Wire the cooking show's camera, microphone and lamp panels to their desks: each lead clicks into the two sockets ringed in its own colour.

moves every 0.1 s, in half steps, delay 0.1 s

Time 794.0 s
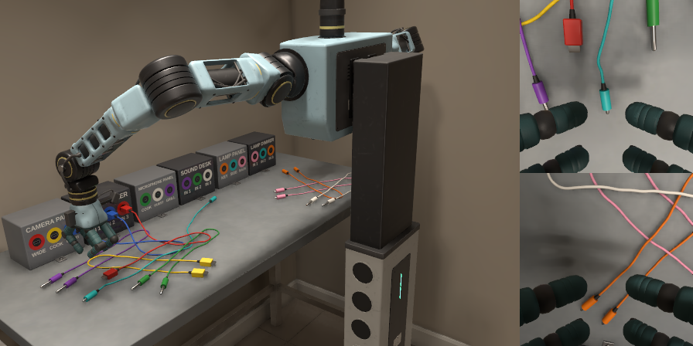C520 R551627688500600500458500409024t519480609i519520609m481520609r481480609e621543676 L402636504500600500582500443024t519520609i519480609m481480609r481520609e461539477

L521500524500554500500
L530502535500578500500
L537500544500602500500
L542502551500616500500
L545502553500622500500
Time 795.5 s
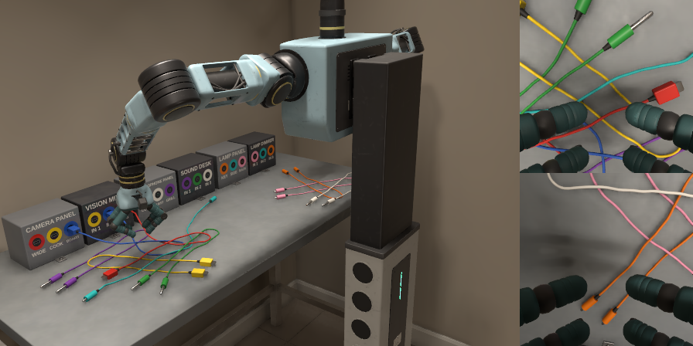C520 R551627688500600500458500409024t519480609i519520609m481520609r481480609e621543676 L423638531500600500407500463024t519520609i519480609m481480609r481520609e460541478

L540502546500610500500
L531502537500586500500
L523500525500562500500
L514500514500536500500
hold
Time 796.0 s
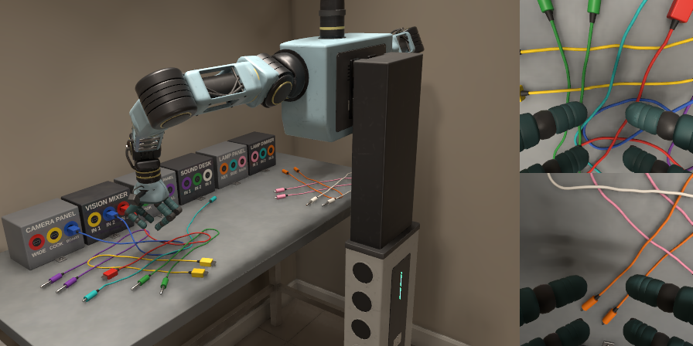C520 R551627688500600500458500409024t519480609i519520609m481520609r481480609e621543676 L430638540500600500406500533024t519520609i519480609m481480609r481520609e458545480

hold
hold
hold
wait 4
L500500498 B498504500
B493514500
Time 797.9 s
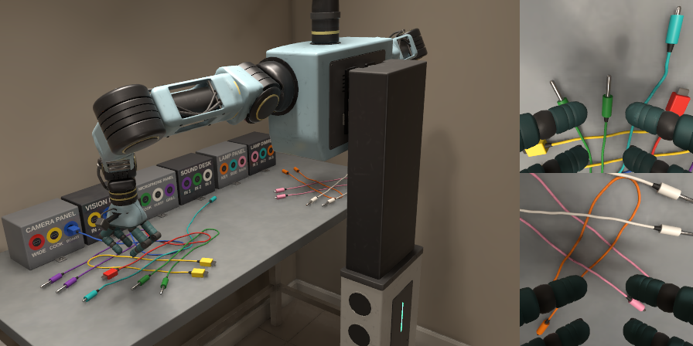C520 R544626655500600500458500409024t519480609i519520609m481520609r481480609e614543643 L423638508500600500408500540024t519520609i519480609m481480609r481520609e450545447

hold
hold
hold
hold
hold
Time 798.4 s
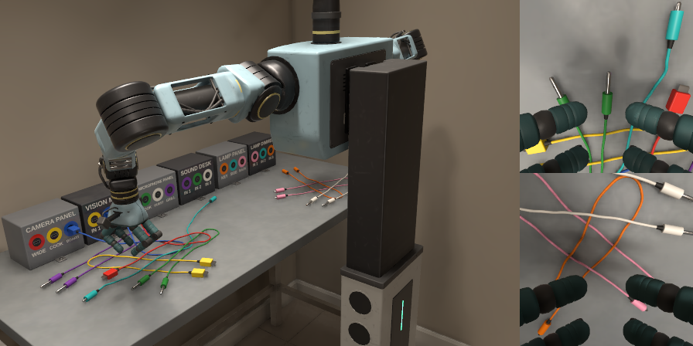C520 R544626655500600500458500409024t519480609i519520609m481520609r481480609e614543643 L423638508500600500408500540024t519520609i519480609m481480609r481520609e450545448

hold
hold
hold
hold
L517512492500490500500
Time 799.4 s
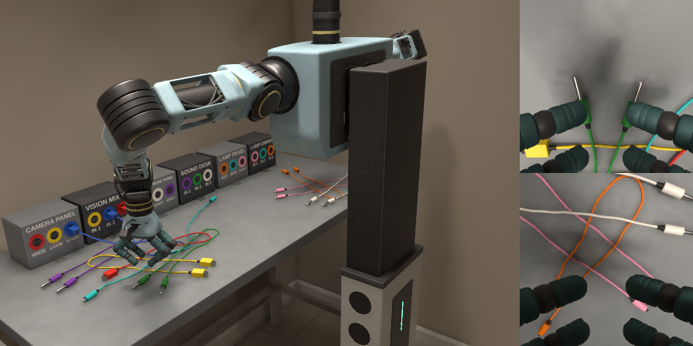C520 R544627656500600500458500409024t519480609i519520609m481520609r481480609e614543643 L433646505500600500402500518024t519520609i519480609m481480609r481520609e450545447

L535588490
L517580494t500495500i500505500m500505500r500495500
L508560497
L504540498t500495500i500505500m500505500r500495500
Lt500495500i500505500m500505500r500495500
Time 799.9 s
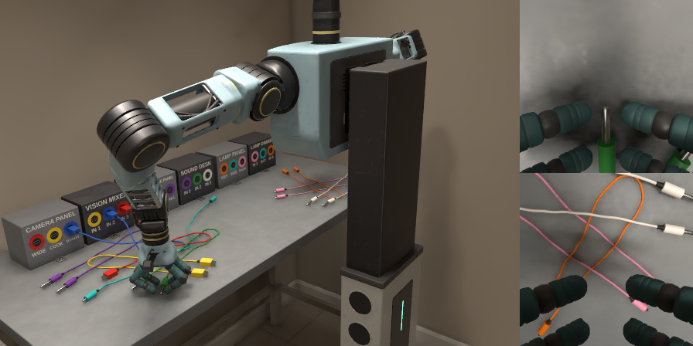C520 R543627656500600500458500409024t519480609i519520609m481520609r481480609e614543643 L439662503500600500400500506016t519516609i519483609m481483609r481516609e449554449

Lt500495500i500505500m500505500r500495500
Lt500495500i500505500m500505500r500495500
Lt500495500i500505500m500499500r500501500
Lt500495500i500505500
Lt500495500i500505500
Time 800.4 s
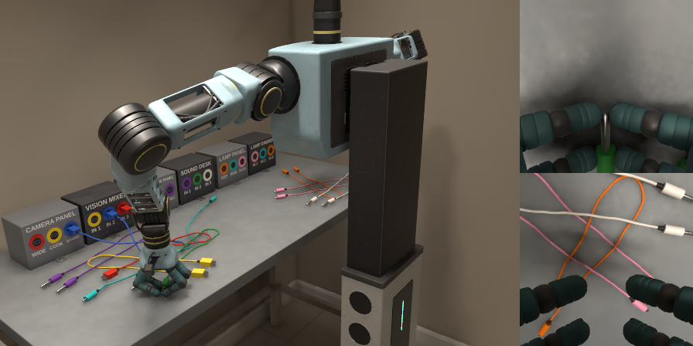C520 R544627656500600500458500409024t519480609i519520609m481520609r481480609e614543643 L439664503500600500400500506003t519509609i519490609m481487609r481513609e449555450

Lt500498498i500504497m500506497r500494497
Lt500493493i500513489m500516489r500484489
Lt500492491i500515486m500519485r500481485
Li500513488m500517486r500483486
Lm500517486r500483486
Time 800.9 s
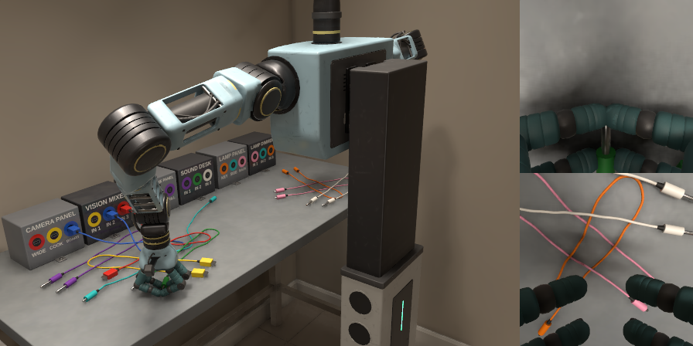C520 R544627656500600500458500409024t519480609i519520609m481520609r481480609e614543643 L439664503500600500400500506000t519505607i519494607m481488607r481511608e449555450

L502496500i500513489
L502488500t500492493i500513488m500518485r500482485
L500470502500498500500i500514488
L499448508t500493494i500512489m500517486r500483486
L499428522500492500500
L497412547500486500500
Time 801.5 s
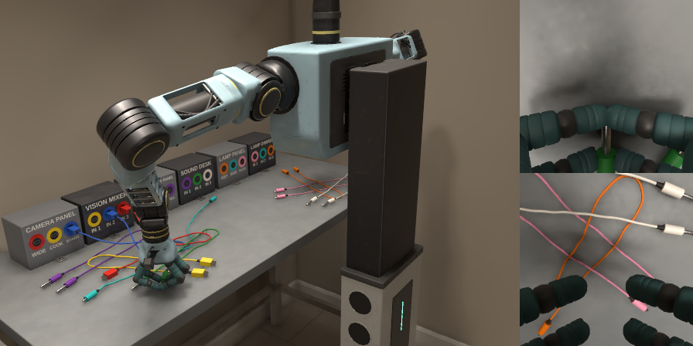C520 R544627656500600500458500409024t519480609i519520609m481520609r481480609e614543643 L439659504500600500400500505000t519505607i519494607m481488607r481511608e449553449

L495406575500476500500t500491492i500514487m500519483r500481483
L492406604500466500500t500490491i500515485m500520481r500480481
L489422628502458500500i500516485
L489444646502452500500i500516484m500520480r500479480
L487466659500448500500t500489490m500521479r500479479
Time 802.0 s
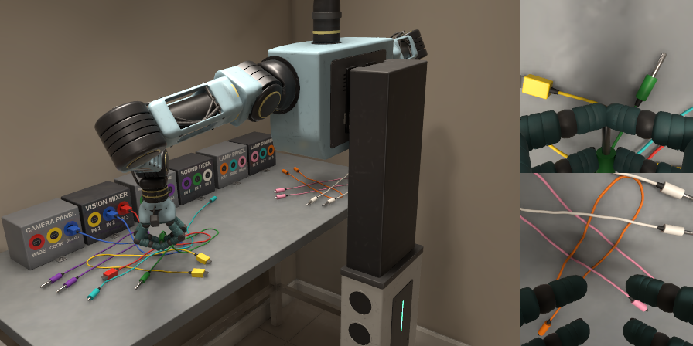C520 R544627656500600500458500409024t519480609i519520609m481520609r481480609e614543643 L437641522500600500401500485000t519505607i519494607m481489607r481511607e447554451

L487482665500446500500i500517483e457616630
L488492669500446500500
L488496671502446502500m500522478r500478478
L488498671502446502500
L488498669502446502500
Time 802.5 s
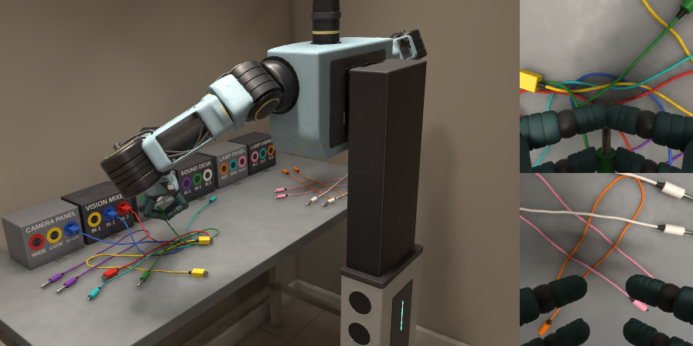C520 R544627656500600500458500409024t519480609i519520609m481520609r481480609e614543643 L434639556501600499414500449000t519505607i519495607m481489607r481511607e439576476

L485504659502450502500
L479514644502456502500
L472528616502468502500
L466542587502480502500
L466544556502490502500
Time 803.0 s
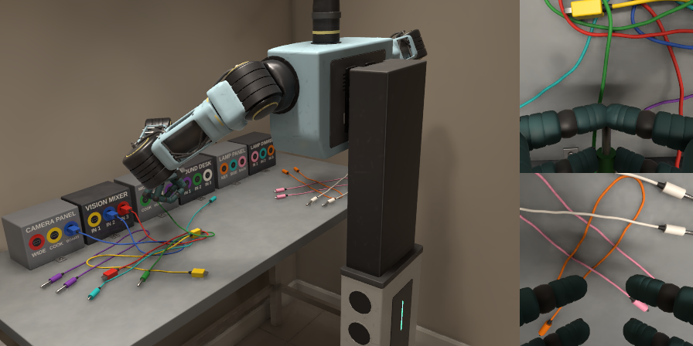C520 R544627656500600500458500409024t519480609i519520609m481520609r481480609e614543643 L430641586501600499433500425000t519505607i519495607m481489607r481511607e440584508

L470538534
L478528515502498504500
hold
Lt500490491i500516485m500521479r500479479
Lt500492494i500513489m500518484r500482483
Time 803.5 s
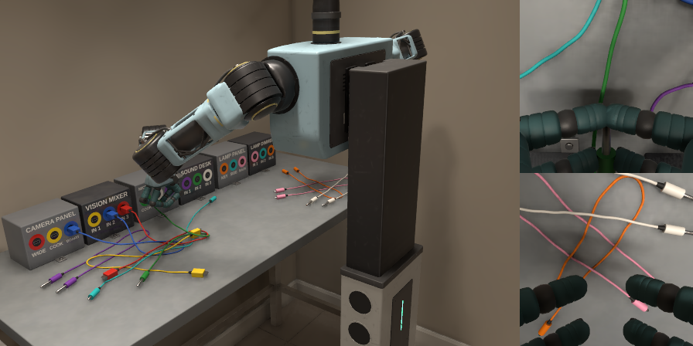C520 R544627656500600500458500409024t519480609i519520609m481520609r481480609e614543643 L425647592500600500436500423000t519505607i519495607m481489607r481511607e443584518

Lt500493495i500511491m500517486r500483485
hold
Lm500517485
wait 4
L503486490
L510474479
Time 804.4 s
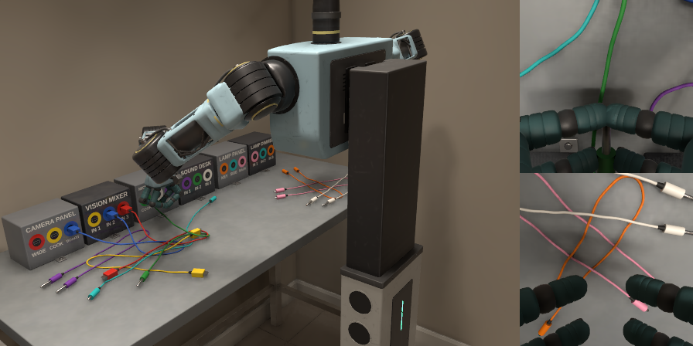C520 R544627656500600500458500409024t519480609i519520609m481520609r481480609e614543643 L425648592500600500436500423000t519505607i519495607m481489608r481511607e443584518

L521462455
L530462434t500492494i500512489m500518483r500482483
L539484419500500498500t500491492i500514486m500520480r500480480
L542512416t500490490i500516484m500521477r500479477
L536548431t500489490i500517483m500522476r500478476
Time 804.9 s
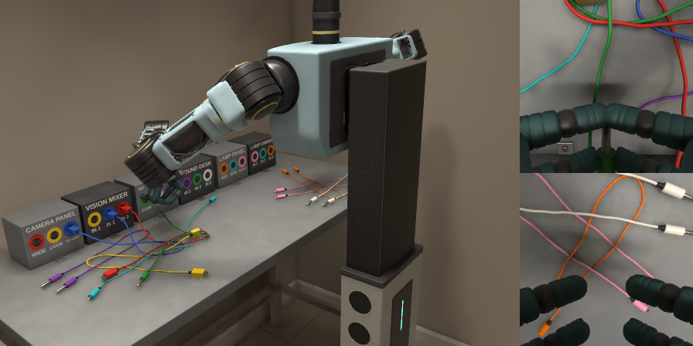C520 R544627656500600500458500409024t519480609i519520609m481520609r481480609e614543643 L429642584499600501436500423000t519505607i519495607m481489608r481511607e441585507

L525572453
L515582474t500490491i500516484m500521478r500479478
L507582487t500492494i500512489m500518483r500482483
L503570494t500492493i500513488m500519482r500481482
L502554496t500490492i500515486m500520479r500480479
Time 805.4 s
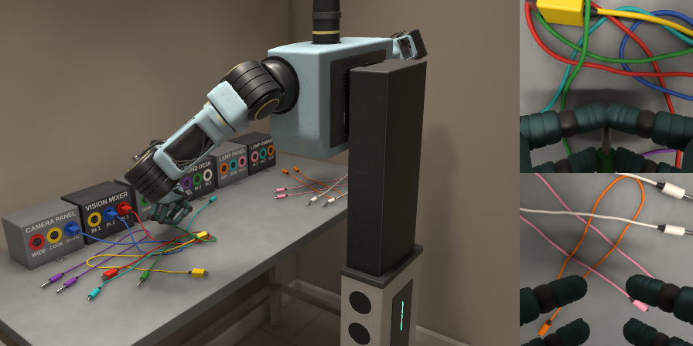C520 R544627656500600500458500409024t519480609i519520609m481520609r481480609e614543643 L434655575500600500436500423000t519505607i519495607m481489607r481511607e443589499

L502536496t500489490i500517483m500522476r500478476
L502522496t500490491i500516485m500521478r500479478
Lt500492494i500512489m500518483r500482483
Lt500493495i500511491m500517485r500483485
Lr500483484
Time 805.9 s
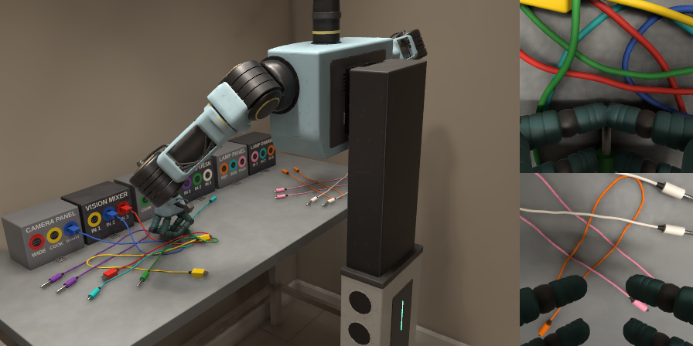C520 R544627656500600500458500409024t519480609i519520609m481520609r481480609e614543643 L434663574500600500436500423000t519505607i519495607m481489607r481511607e445591500

Lm500517484
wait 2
L500498498t500497497i500506495m500510493r500490493
L500496498t500500499i500500499m500500501r500500501
Lt500502500i500498500m500498500r500502500
Lt500504500i500496500m500496500r500504500
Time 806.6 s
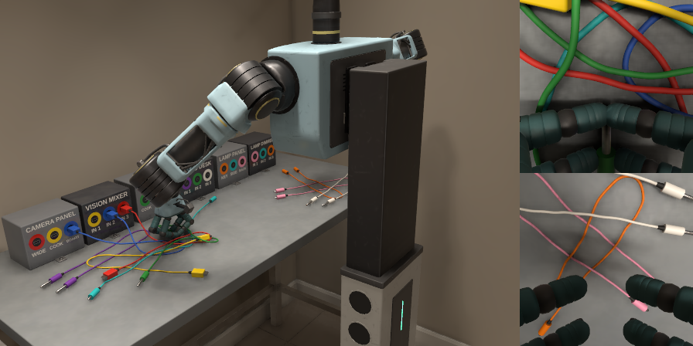C520 R544627656500600500458500409024t519480609i519520609m481520609r481480609e614543643 L434662574500600500436500423000t519506608i519494608m481487608r481513609e445591500

L500498496t500513500i500487500m500490499r500510499
Lt500521505i500478505m500476509r500524509
Lt500520506i500479506m500482508r500519508
L500498498m500491505r500509505
L500494498t500506503i500493503
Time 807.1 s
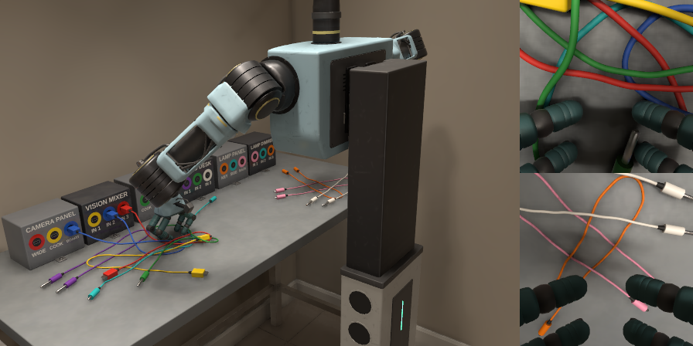C520 R544627656500600500458500409024t519480609i519520609m481520609r481480609e614543643 L434662574500600500436500423037t519527612i519474612m481469615r481531615e445591500

L500490498m500501499r500499499
L500484498
L500482496
L502480496
L502480498
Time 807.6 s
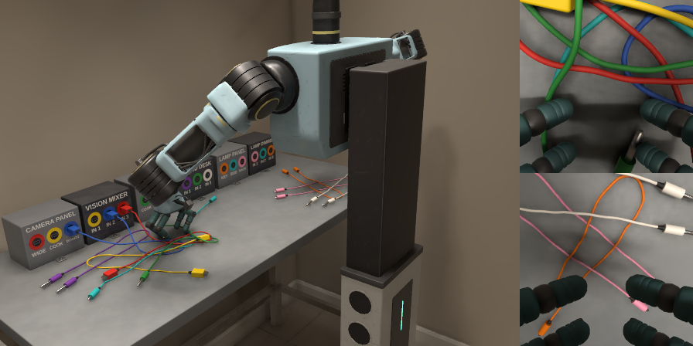C520 R544627656500600500458500409024t519480609i519520609m481520609r481480609e614543643 L434660574500600500436500423045t519530614i519470614m481470614r481530614e444590499

L502480498
L500482498
L500480498
L500476498
L502468498
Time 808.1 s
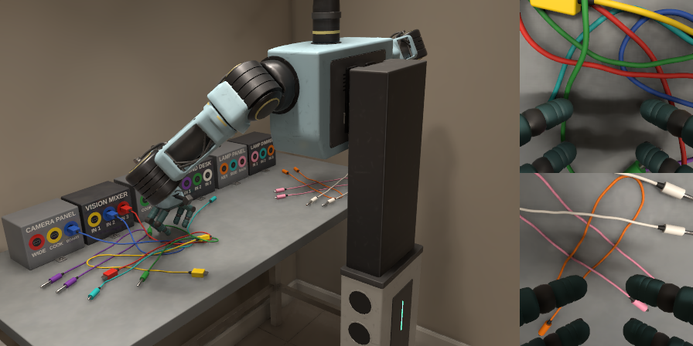C520 R544627656500600500458500409024t519480609i519520609m481520609r481480609e614543643 L434656574500600500436500423045t519530614i519470614m481470614r481530614e443589499

L502460498t500496496i500504496m500504496r500496496
L500460498t500491495i500509495m500509495r500491495
L500462498t500491495i500509495m500509495
L500458496t500498499i500503499m500503499r500497499
L500450498t500491494i500514492m500514492r500486492
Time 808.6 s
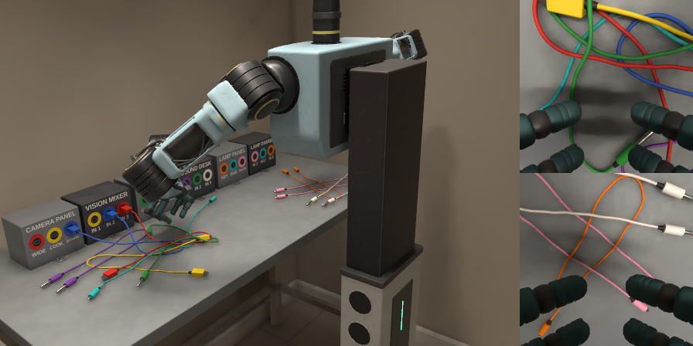C520 R544627656500600500458500409024t519480609i519520609m481520609r481480609e614543643 L434649574500600500436500423029t519522610i519477610m481477610r481523610e442588498

L500444498t500496498i500506497m500506497r500494497e484478500
L500442498t500490495i500513492m500513492r500487492
L500450496t500502502i500496503m500496503r500504503
L502460498
L502476498
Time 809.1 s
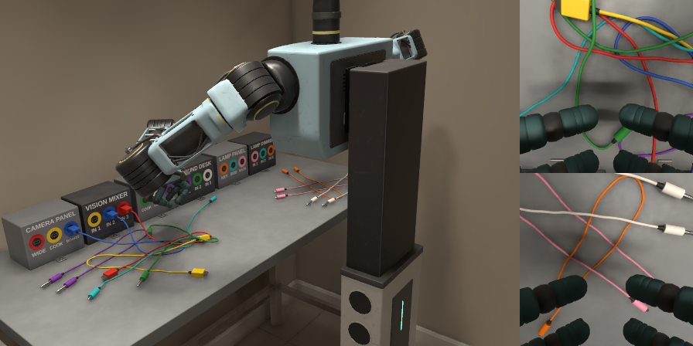C520 R544627656500600500458500409024t519480609i519520609m481520609r481480609e614543643 L434638574500600500436500423015t519516607i519486606m481486606r481514606e439584497

Li500496502m500496502
hold
hold
hold
L496500480
L491502459
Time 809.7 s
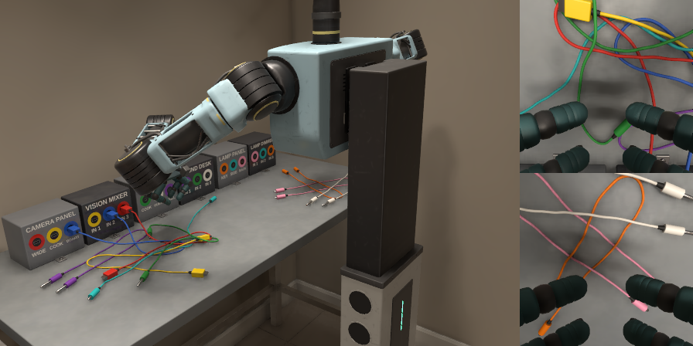C520 R544627656500600500458500409024t519480609i519520609m481520609r481480609e614543643 L434636574500600500436500423024t519520609i519480609m481480609r481520609e439583498

L483506422
L477508388
L470510365
L469510359
L474508382498500500500
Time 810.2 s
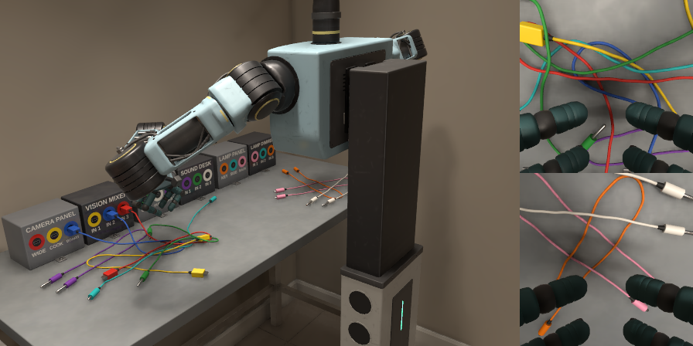C520 R544627656500600500458500409024t519480609i519520609m481520609r481480609e614543643 L430637556500600501436501423024t519520609i519480609m481480609r481520609e439580482

L482504414
L488502451
L495500476
hold
hold
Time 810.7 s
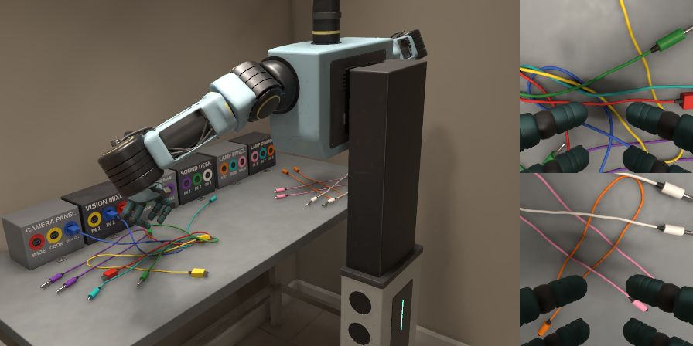C520 R544627656500600500458500409024t519480609i519520609m481520609r481480609e614543643 L426638542500600500436500423024t519520609i519480609m481480609r481520609e441573468

hold
B500499500
B504492500
B511479500
B518464500
B523454500
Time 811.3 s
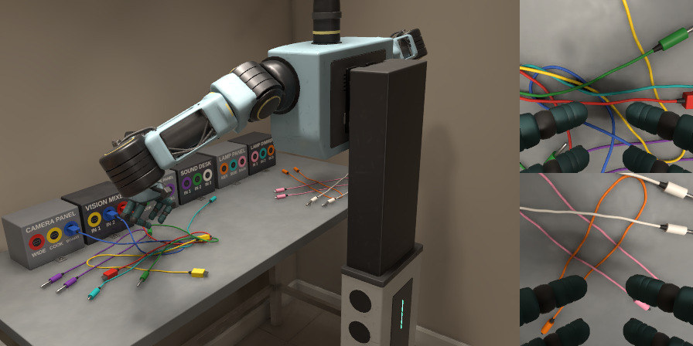C520 R544626658500600501458501409024t519480609i519520609m481520609r481480609e615543647 L427638544500600500436500423024t519520609i519480609m481480609r481520609e442572472

B525450500
B524452500
B520461499
B513474500
hold
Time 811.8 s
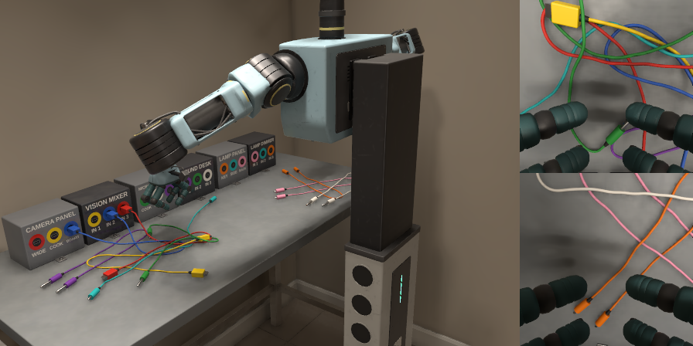C520 R551627687500600499458499409024t519480609i519520609m481520609r481480609e621543673 L434638573500600499436499423024t519520609i519480609m481480609r481520609e448572497

hold
hold
hold
hold
hold
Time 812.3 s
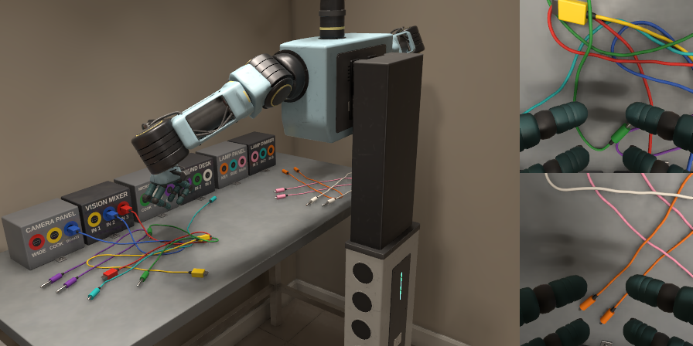C520 R551626686500600500458500409024t519480609i519520609m481520609r481480609e621543675 L434638573500600500436500423024t519520609i519480609m481480609r481520609e449572499

hold
hold
hold
hold
hold
